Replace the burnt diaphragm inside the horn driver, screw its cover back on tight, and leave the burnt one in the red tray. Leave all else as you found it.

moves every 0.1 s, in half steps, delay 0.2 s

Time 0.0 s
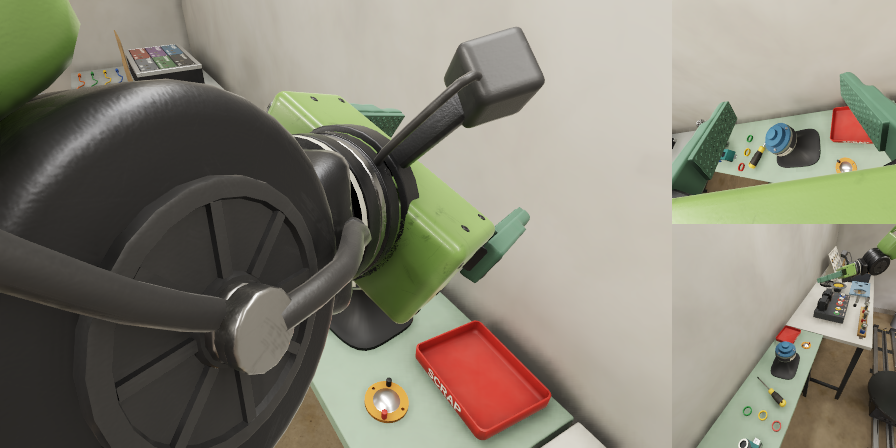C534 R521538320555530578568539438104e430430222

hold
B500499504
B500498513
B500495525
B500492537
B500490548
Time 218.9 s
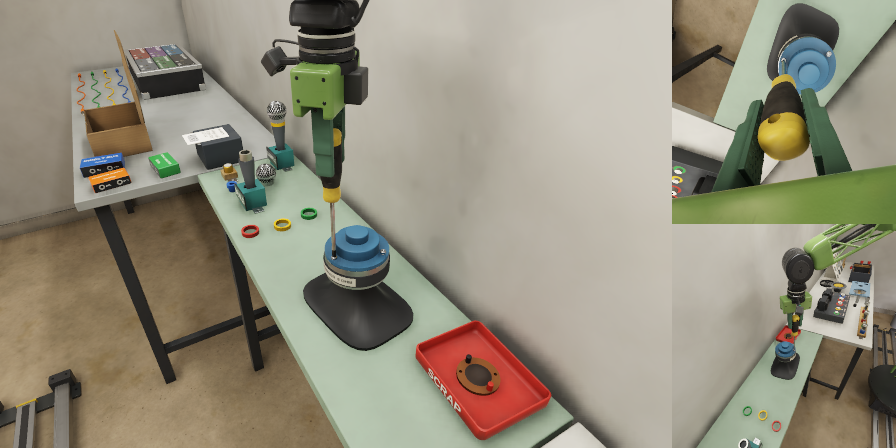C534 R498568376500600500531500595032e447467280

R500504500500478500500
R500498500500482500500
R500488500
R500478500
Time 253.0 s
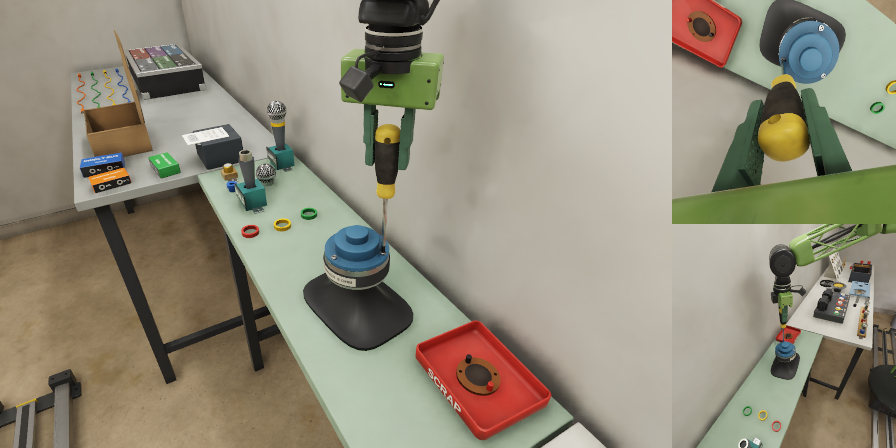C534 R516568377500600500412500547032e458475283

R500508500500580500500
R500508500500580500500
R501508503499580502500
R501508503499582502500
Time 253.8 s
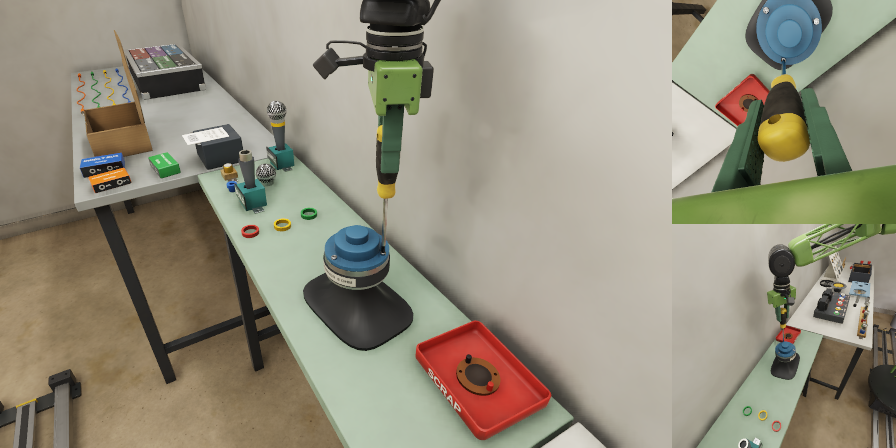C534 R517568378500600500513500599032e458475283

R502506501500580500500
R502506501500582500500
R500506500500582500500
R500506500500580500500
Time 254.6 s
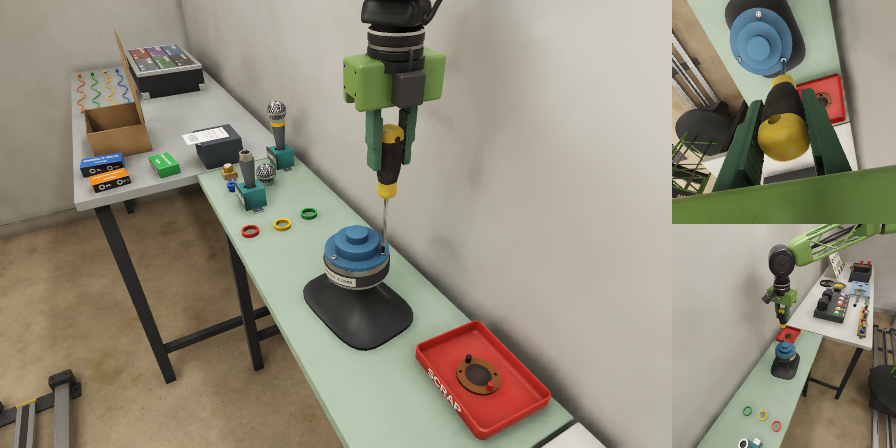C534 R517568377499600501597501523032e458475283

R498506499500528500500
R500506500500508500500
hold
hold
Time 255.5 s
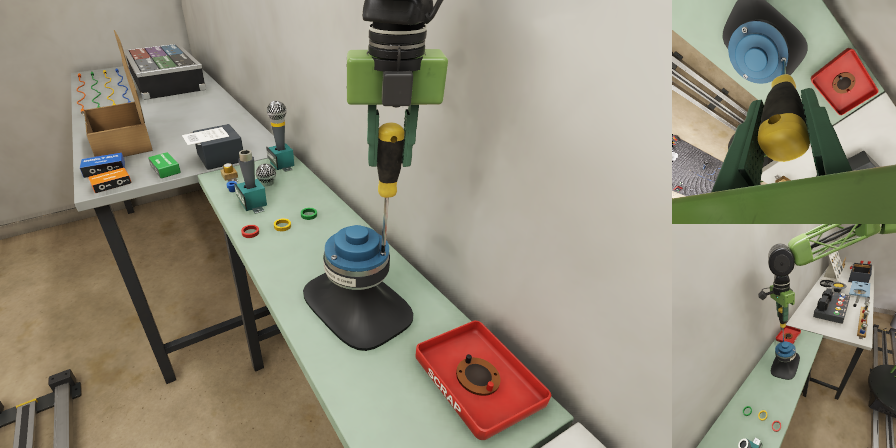C534 R517567377499600501600501503032e458475282

R499500502500422500500
R500500500500422500500
R500498500500422500500
R499500502500422500500
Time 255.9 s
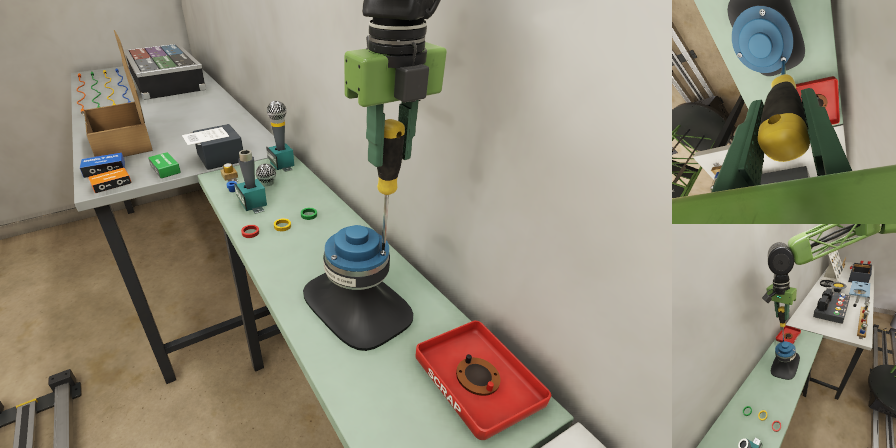C534 R517567378499600500582501557032e458475283

R497500501502422501500
R498500499502422501500
R500500500501422498500
R500500500501420498500
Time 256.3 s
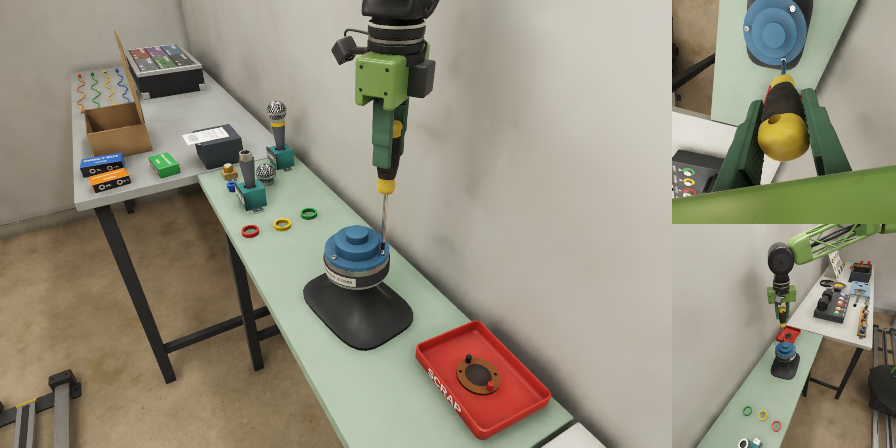C534 R517567378499600500535500594032e458475283

R498500499500420500500
R500500500500422500500
R499500502500422500500
R498498499500422500500
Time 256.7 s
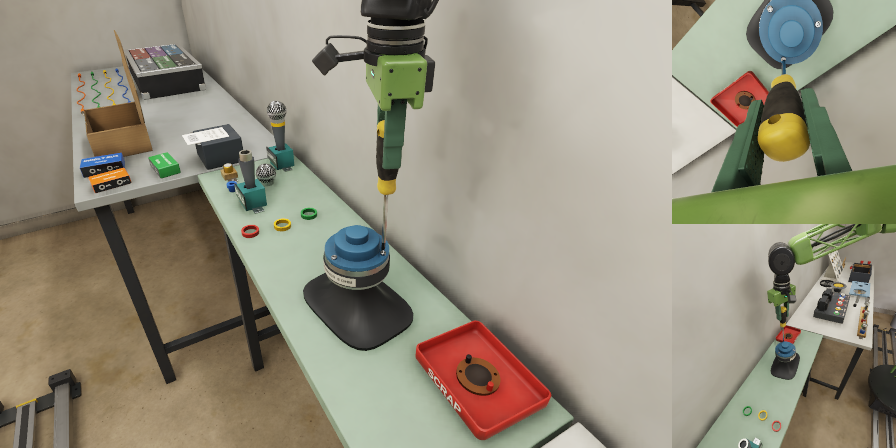C534 R517567378500600500476500597032e458475282

R499498497500422500500
R498500499500422500500
R500500500500422500500
R500500500500422500500
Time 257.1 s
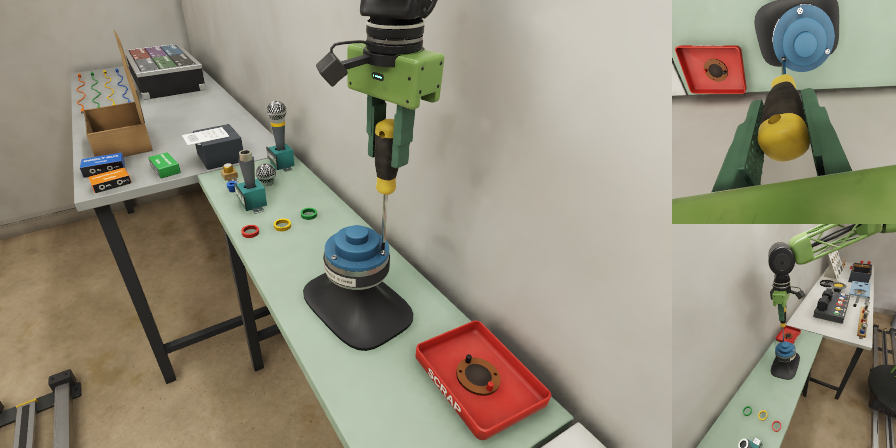C534 R516567378499600500425500566032e458475282

R501500498502422501500
R501500498502420501500
R501498498501420498500
R498500499501422498500
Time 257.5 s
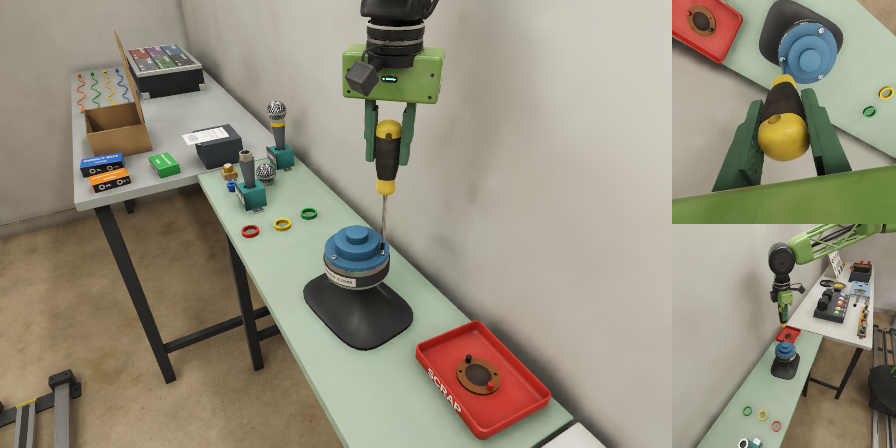C534 R517567377499600500401499512032e458475282

R498500499500422500500
R501500498500422500500
R501500498500422500500
R500498500500422500500
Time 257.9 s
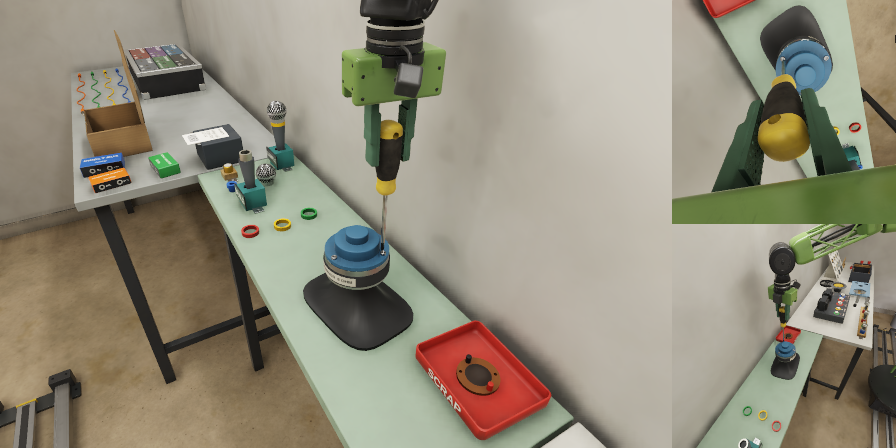C534 R517567377499600500412500453032e458474282

R502500501500422500500
R502500501501422498500
R500500500501422498500
R500498500500420500500
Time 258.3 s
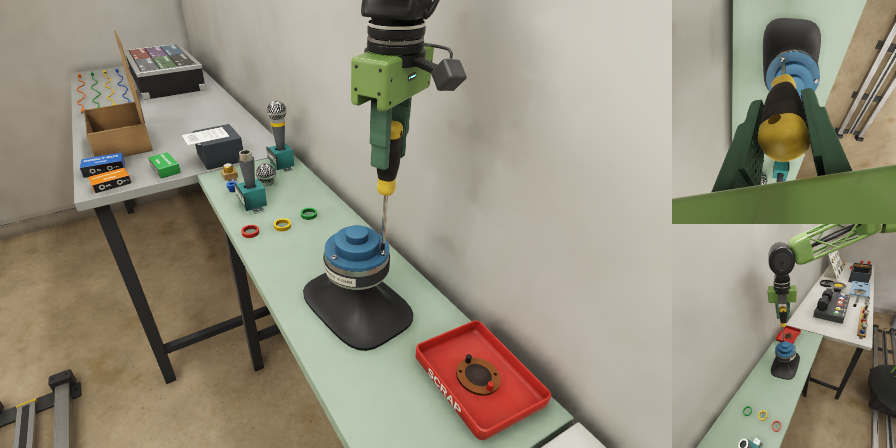C534 R517567377500600500453500411032e458474282

R500504500500436500500
R501514498500468500500
R500516500500508500500
R500510500500548500500
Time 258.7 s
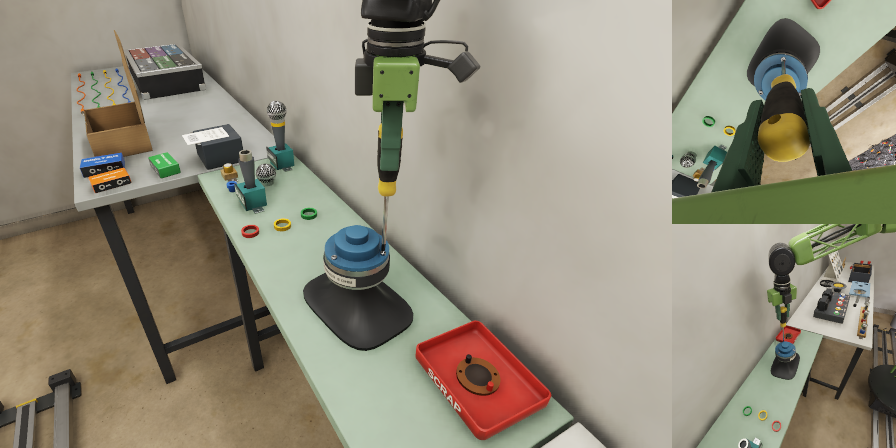C534 R517568377500600500496500400032e458475282

R498508499499572502500
R500508500499580502500
R499508502499582502500
R499508502499582502500
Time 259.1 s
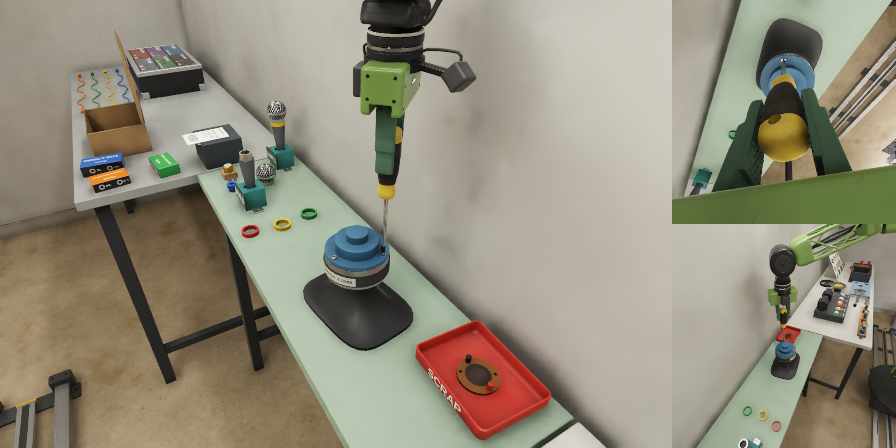C534 R517568377500600501452500412032e458475282

R497508501500580500500
R499508502500580500500
R499508502499582502500
R499508502499582502500
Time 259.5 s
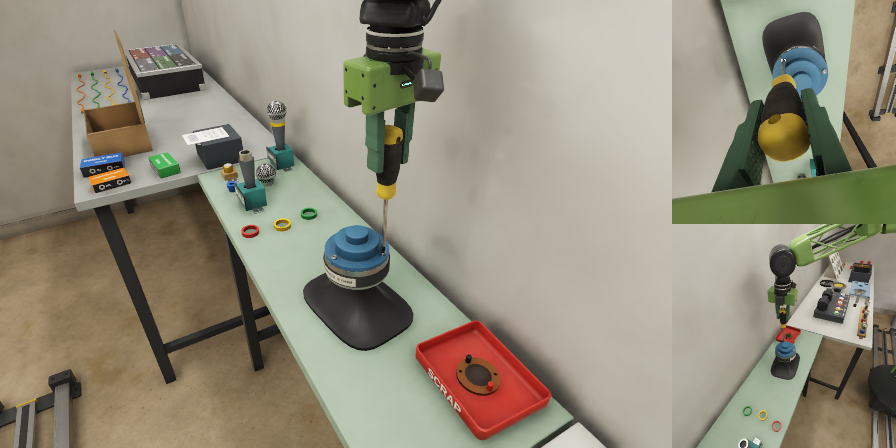C534 R516568377500600500411500455032e457475282

R499508502500582500500
R499508502499582502500
R502508501501582503500
R500508500502582501500
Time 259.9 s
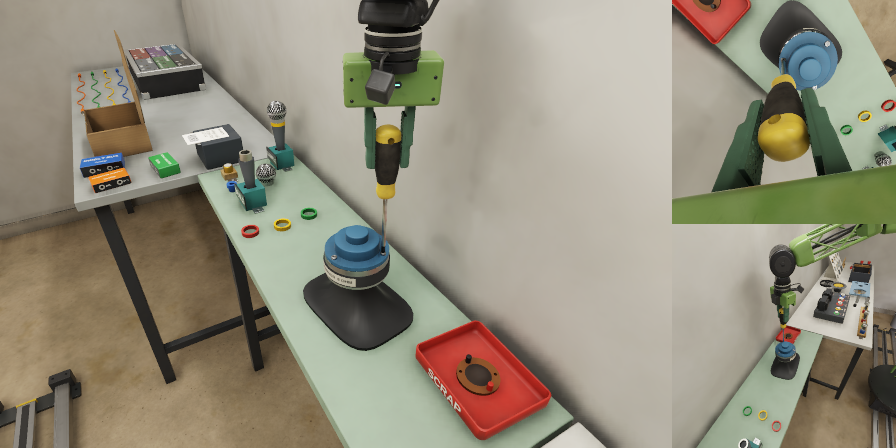C534 R516568377500600500401500515032e458475283

R499508502500582500500
R501508503499582502500
R501508503499584502500
R502508501500584500500
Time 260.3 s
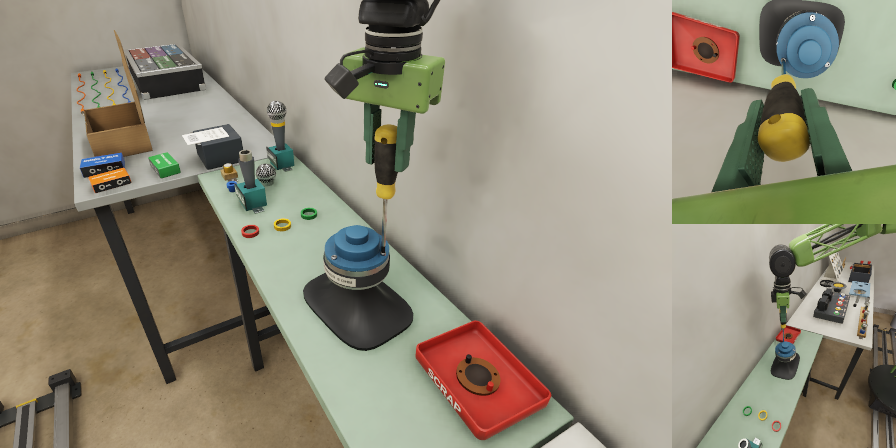C534 R516568378500600500427500568032e458475283

R500508500500584500500
R502508501500584500500
R502508501499584502500
R502508501500586500500
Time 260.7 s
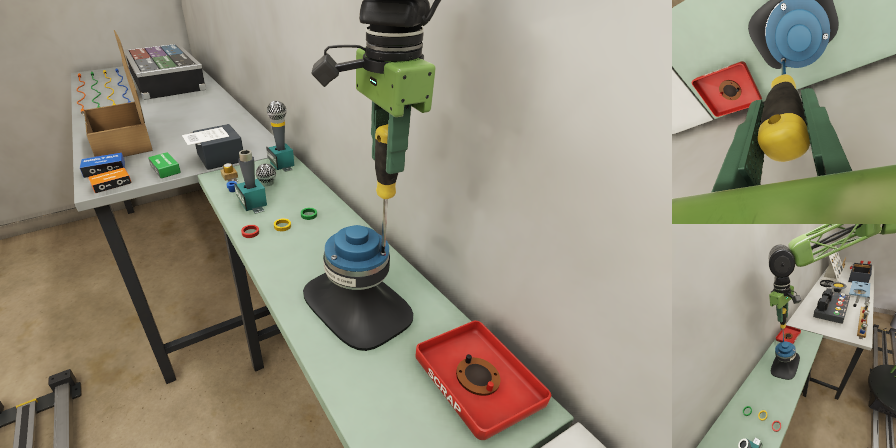C534 R517568378500600500479500598032e458475283

R502508501500586500500
R502508501500580500500
R502508501500554500500
R500508500500524500500
